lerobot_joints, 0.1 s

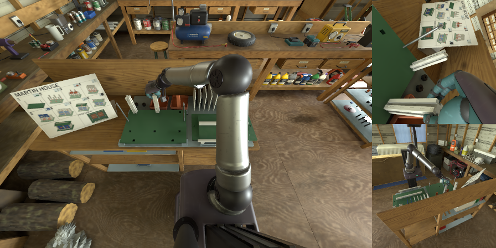R joints -12 39 22 83 29 27 -93, 590 351 174, 37 3 -93, 3 100 5, 20, tips 15 28 124, 23 62 125, 7 63 125, -10 43 56, -21 40 55. Torso joints 710. Base. Head 0 56. Camera 14 155 724, 56 0 -83, 0 -100 0
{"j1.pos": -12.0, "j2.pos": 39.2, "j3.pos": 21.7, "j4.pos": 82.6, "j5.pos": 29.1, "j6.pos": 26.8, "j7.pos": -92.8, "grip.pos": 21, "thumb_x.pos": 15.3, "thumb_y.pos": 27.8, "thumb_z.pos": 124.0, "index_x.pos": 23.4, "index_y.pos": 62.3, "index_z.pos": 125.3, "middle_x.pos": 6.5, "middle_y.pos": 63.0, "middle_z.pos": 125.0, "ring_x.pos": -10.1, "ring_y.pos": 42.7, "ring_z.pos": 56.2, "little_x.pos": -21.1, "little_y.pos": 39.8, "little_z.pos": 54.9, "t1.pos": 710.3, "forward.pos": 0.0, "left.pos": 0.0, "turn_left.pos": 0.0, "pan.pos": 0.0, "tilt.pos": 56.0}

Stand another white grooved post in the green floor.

{"j1.pos": -15.9, "j2.pos": 38.0, "j3.pos": 19.1, "j4.pos": 84.5, "j5.pos": 26.6, "j6.pos": 23.3, "j7.pos": -90.7, "grip.pos": 5, "thumb_x.pos": 17.1, "thumb_y.pos": 46.3, "thumb_z.pos": 118.9, "index_x.pos": 22.7, "index_y.pos": 53.1, "index_z.pos": 122.3, "middle_x.pos": 5.9, "middle_y.pos": 53.8, "middle_z.pos": 121.1, "ring_x.pos": -10.5, "ring_y.pos": 42.1, "ring_z.pos": 56.6, "little_x.pos": -20.6, "little_y.pos": 39.9, "little_z.pos": 55.0, "t1.pos": 710.3, "forward.pos": 0.0, "left.pos": 0.0, "turn_left.pos": 0.0, "pan.pos": 0.0, "tilt.pos": 56.0}
